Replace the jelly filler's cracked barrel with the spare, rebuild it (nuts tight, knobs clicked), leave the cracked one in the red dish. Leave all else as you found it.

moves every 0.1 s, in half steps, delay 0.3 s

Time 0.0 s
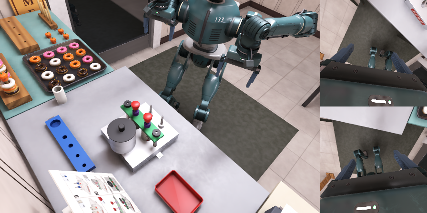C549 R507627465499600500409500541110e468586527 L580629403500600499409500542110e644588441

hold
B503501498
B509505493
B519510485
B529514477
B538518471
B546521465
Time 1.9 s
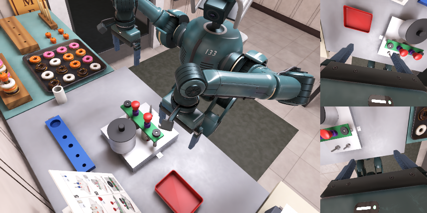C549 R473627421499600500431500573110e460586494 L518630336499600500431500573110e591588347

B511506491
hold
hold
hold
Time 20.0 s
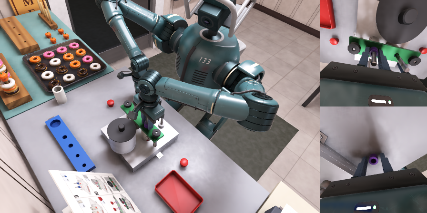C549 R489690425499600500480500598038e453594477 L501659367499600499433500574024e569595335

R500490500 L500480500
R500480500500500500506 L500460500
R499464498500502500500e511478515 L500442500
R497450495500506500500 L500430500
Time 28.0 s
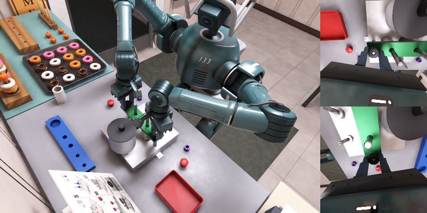C549 R479660389499600500446499416030e474576458 L509659357499600500436500577031e580597331

R500496500500388500500 L502496499500386500500
R498494501500388500500 L502496499499388498500e501472518
R498494501500388500500e477526504 L502496499499388498500
R498494501500388500500 L502496499499386498500
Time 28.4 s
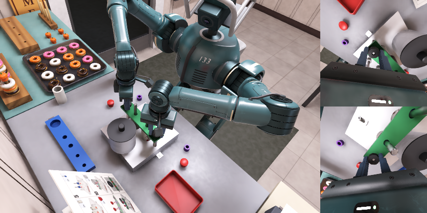C549 R479660389499600500527500404030e466583460 L509659357499600500400499504031e581593333

R498494501500388500500 L502496499499386498500
R498492501500388500500 L502494499499388498500
R498492501500388500500e485522502 L502494499499388498500e501484513
R498492501500388500500e487520501 L502494499499386498500e500494504
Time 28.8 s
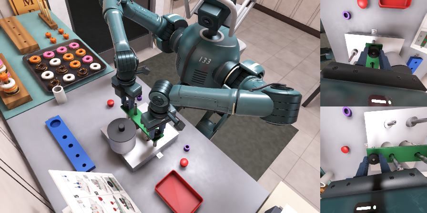C549 R479661389499600500589501455030e461590460 L509659357499600500430499429031e581587337

R497492502500388500500e487522501 L502494499499386498500e501496502
R497492502500388500500e487522501 L502494499500388500500e502500499
R497490502500388500500 L502494499500388500500
R497490502500388500500 L502494499500388500500e503498501
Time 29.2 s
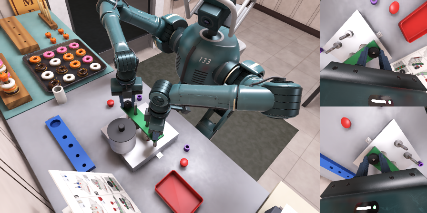C549 R480661389499600500593501536030e457595460 L509659357499600500506500400031e580585338

R497490502500388500500 L502492499500386500500e502500499
R497490502500388500500 L502492499500386500500e502502499
R497490502500388500500 L502492499500388500500e502502499
R497490502500388500500 L502492499500388500500e503498501
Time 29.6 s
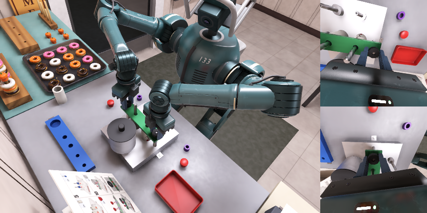C549 R480661389499600500536500593030e454601460 L509659357499600499578500437031e580585339

R496488500500388500500 L502492499500388500500e502500499
R496488500501388502500 L502492499500388500500e502494503
R496488500498388501500 L502490499500386500500
R496488500498394501500 L502490499500394500500
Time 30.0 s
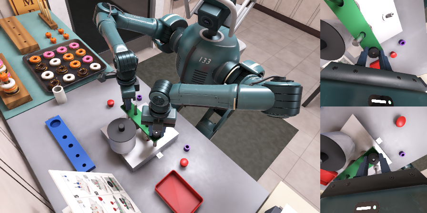C549 R480661389500600500455500589030e453606459 L509659357499600499599501515031e581585339

R496488500498434501500e500500500 L502490499500434500500
R496488500498476501500 L502490499500476500500
hold
hold
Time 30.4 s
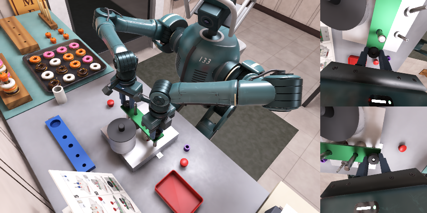C549 R480660389500600501408499539030e452609458 L509659357499600499566501575031e580581342

R501500502500500500500 L501498502500500500500
hold
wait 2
R500500500500500500500 L500500500500500500500
hold
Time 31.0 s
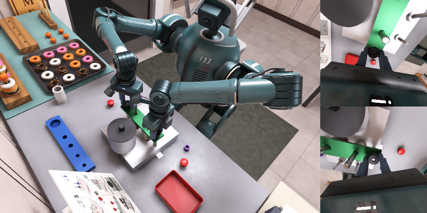C549 R480660389500600501407499537030e452609458 L509659357499600499564501577031e580581342

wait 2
R500498500500510500510 L500498500500508500510
R498494501498550501508 L500496500500548500507
R498492501498590501500 L500494500500590500500
R500494500500608500500 L502496499500608500500
R500498500502612499500e508476502 L502498499500612500500
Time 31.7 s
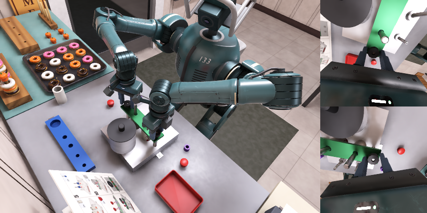C549 R479660389499600500414499550038e452608459 L509659357499600499575501567038e580582341

R500500500500612500500 L500500500500614500500
R502500499500612500500 L498500501500612500500e498522485
R502502499500612500500 L500500500500612500500
R500500500500612500500 L500500500500612500500
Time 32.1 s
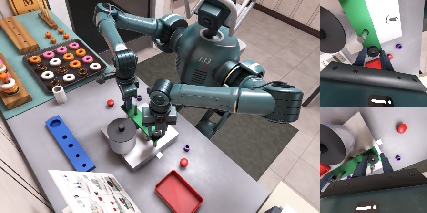C549 R479659389499600500478500597038e453604459 L509658357499600500600501491038e581589335

R500500500500612500500e511476503 L501502502500612500500
R501500502500612500500 L500500500500612500500
R500500500500612500500 L500500500500612500500e497518490
R500500500500612500500 L500502500500612500500
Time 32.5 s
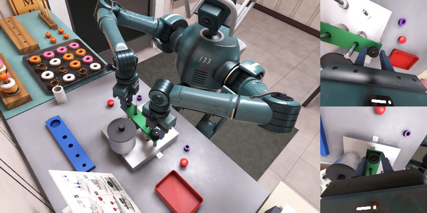C549 R479659389499600500557500582038e455599460 L509658357499600500561500420038e581594332

R500502500500612500500 L500502500500614500500
R502502499500612500500e517472502 L500500500500612500500e498520492
R502500499500612500500 L500500500500612500500
R500498500501612502500 L501500502500612500500
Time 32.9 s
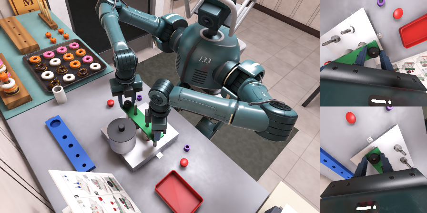C549 R479660389499600500599501513038e457594460 L509658357499600499481499402038e580599330

R500500500501614502500 L500500500502612499500e496516493
R500502500500614500500 L500502500502612499500
R500500500498612501500 L500500500500612500500
R500500500500612500500e529468498 L500502500500612500500e497516495
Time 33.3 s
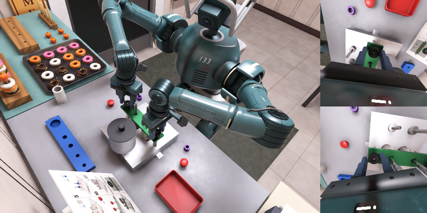C549 R479660389499600501576501435038e462588460 L509658357499600499415499447038e580603328

R502500499500612500500 L500500500500614500500
R500500500500612500500 L500500500500614500500
R501502502500612500500 L500502500500612500500e496514497
R500502500500612500500 L500502500500612500500
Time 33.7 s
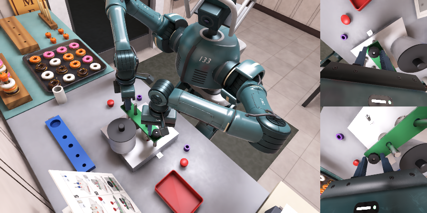C549 R479660389499600500503500400038e467581460 L509658357499600499404499528038e579607327

R502500499500612500500 L500500500500612500500
R500500500500604500500 L500500500500604500500e496510497
R500500500500566500500 L500500500500568500500
R500500500500518500483 L500500500500520500483
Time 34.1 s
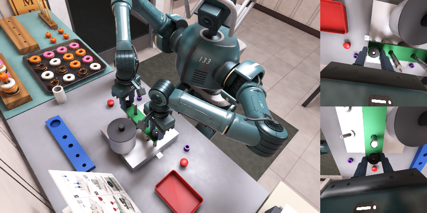C549 R479660389499600500428499431038e475576458 L509659357499600499456500590038e578611326

R500500500500458500500 L500500500499458498500
R500500500500412500500 L500498500500410500500
R500498500500392500500 L500498500500390500500
R500498500500388500500 L500498500500388500500e501480506
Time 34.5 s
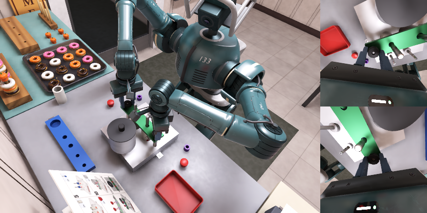C549 R479660389499600500418499443031e476574458 L509659357499600499472501596031e578611326

R500498500500386500500 L500498500500388500500
R498498501500386500500e471526505 L500498500500388500500
R498496501500388500500 L500498500500386500500
R498496501500388500500 L502498499500386500500
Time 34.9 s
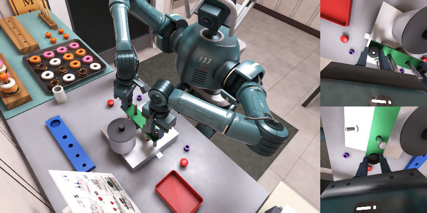C549 R479660389499600500485500401031e468581459 L509659357499600499411500545030e579608327

R498496501500388500500 L502496499500388500500e505478509
R498496501500388500500 L502496499499388498500
R498494501500388500500e480524502 L502496499499386498500
R498494501500388500500 L502496499499386498500
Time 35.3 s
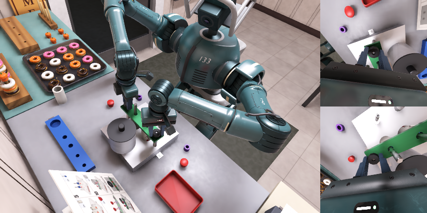C549 R479660389499600500564501423031e462587460 L509659357499600500407499464030e579604328

R498494501500388500500 L503496498499388498500
R498494501500388500500 L504496500499388498500e504476511
R497494502500388500500e488522500 L504494500499386498500
R497492502500388500500 L504494500499386498500
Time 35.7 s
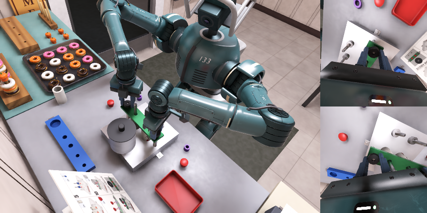C549 R479660389499600500600501495031e458593460 L509659357499600500464500407030e580600329

R497492502500388500500 L503494501499388498500
R497492502500388500500e490520499 L503494501499388498500
R497492502500388500500e493516499 L503494501499388498500
R497492502500388500500e492518498 L503494501499388498500
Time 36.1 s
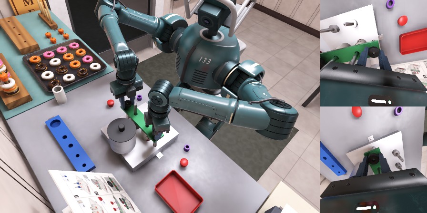C549 R480660389499600500571501571031e455599460 L509659357499600500545501411030e580595332

R497492502500388500500e492518498 L503492501499386498500
R497490502500388500500e494516497 L503492501499386498500
R497490502500388500500e495516498 L503492501499388498500
R497490502500388500500e495516498 L503492501500388500500
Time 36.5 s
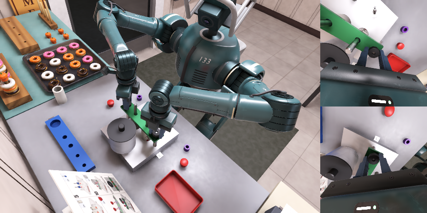C549 R480660389499600500495500600031e453603459 L509659357498600500597501474030e581590335

R497490502500388500500e495516498 L501492502502386499500
R497490502498394501500e496512497 L500490500502394499500
R497490502498434501500 L500490500500434500500
R497490502498476501500 L500490500500476500500
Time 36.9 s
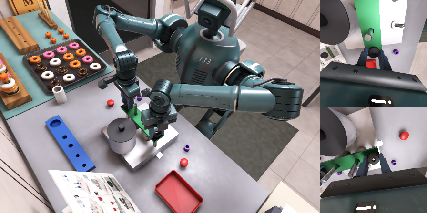C549 R480660389500600501423499563031e452608459 L509659357499600499584502554030e581584339

hold
hold
R501500502500500500500 L501498502500500500500
hold
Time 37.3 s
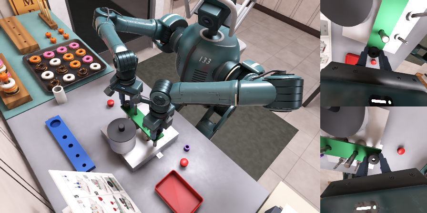C549 R480660389499600501407499537031e452609458 L509659357499600499565501576030e581582341

hold
hold
R500500500500500500500 L500500500500500500500
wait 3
R500498500500510500510 L500498500500508500510
R498496501498548501507 L500496500500548500508
R498492501498590501500 L500492500500590500500
R498494501500608500500 L500496500500608500500
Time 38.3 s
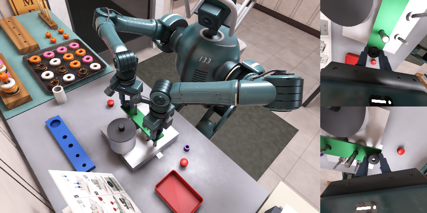C549 R480660389499600501407499537032e452609458 L509659357499600499565501576030e581582341

R500498500500612500500e508476502 L500500500499612498500
R500500500500612500500 L500500500499612498500
R500498500500612500500 L500500500500612500500e498522485
R500500500500612500500 L500502500500612500500
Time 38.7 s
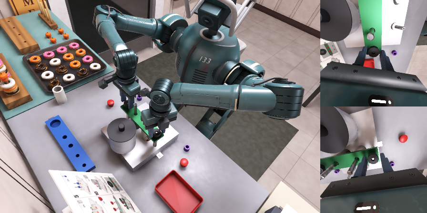C549 R479659389499600500448499586038e453605459 L509658357499600500597501522038e581588336

R502502499500612500500 L501502502500612500500
R500502500500612500500 L501500502500612500500
R500500500500614500500e512474505 L500500500502612499500e499520489
R500500500500614500500 L500502500502612499500
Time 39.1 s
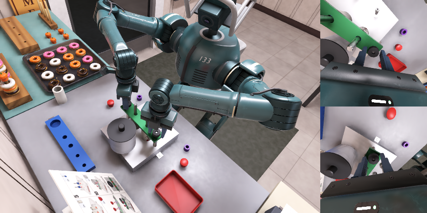C549 R479659389499600500529500596038e454601459 L509658357499600499582500443038e581593333

R500498500498612501500 L500500500500614500500
R500500500498612501500 L500500500500614500500e497520490
R502500499500612500500 L500500500500612500500
R502500499500612500500e518472499 L500502500500612500500
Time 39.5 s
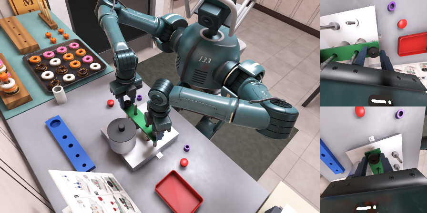C549 R479659389499600500590501543038e457596460 L509658357500600500513500401038e580598330

R500502500500612500500 L500502500502612499500
R500502500500612500500 L500500500500612500500e497514495
R500500500500612500500 L500500500500612500500
R500500500500612500500e527468499 L501502502500612500500
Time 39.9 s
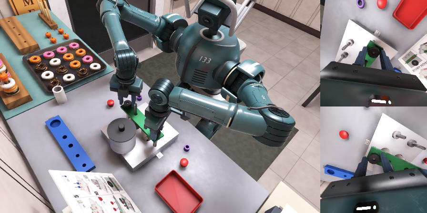C549 R479659389499600500592501462038e460590460 L509658357500600499435499424038e579603328

R500500500500612500500 L498502501502612499500
R500500500500612500500 L500500500502612499500e497516495
R500500500500612500500 L500500500500612500500
R500502500500612500500 L500500500500612500500e498512497
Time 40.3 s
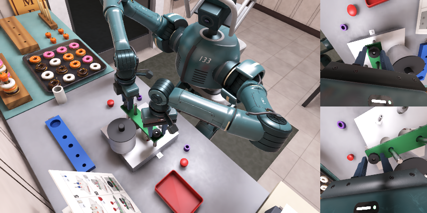C549 R479660389499600500534500406038e465584460 L509658357499600499400499497038e579607327

R500502500501612502500 L500502500500612500500
R500500500500612500500 L500500500500612500500
R502500499500604500500 L500500500500606500500e496510497
R500500500500566500500 L500500500500568500500
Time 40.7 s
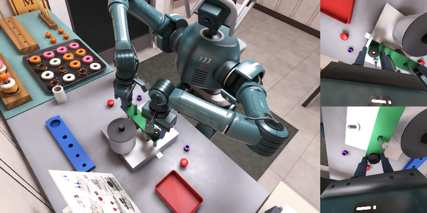C549 R479660389499600500453500412038e472578459 L509658357499600499430500572038e578610326

R500500500500518500483 L500500500500520500483
R500500500500460500500 L500500500500458500500
R500500500500412500500 L500500500500412500500
R498498501500390500500 L500498500500392500500e503482505
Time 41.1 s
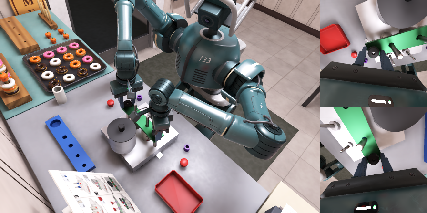C549 R479660389499600500411499454038e477574458 L509658357499600499484501599038e578611325

R498498501500388500500 L500498500500388500500
R498498501500388500500 L500498500500386500500
R498498501500388500500e472526504 L500498500500386500500
R498496501500388500500 L502498499500386500500
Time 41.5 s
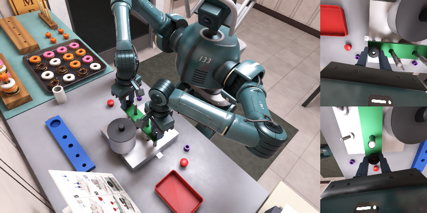C549 R479660389499600500456500410031e469580459 L509659357499600499429500570030e579608326

R498496501500386500500 L502498499500388500500e504478507
R498496501500386500500 L502496499500388500500
R498496501500388500500 L502496499498386501500
R498496501500388500500 L502496499497386499500
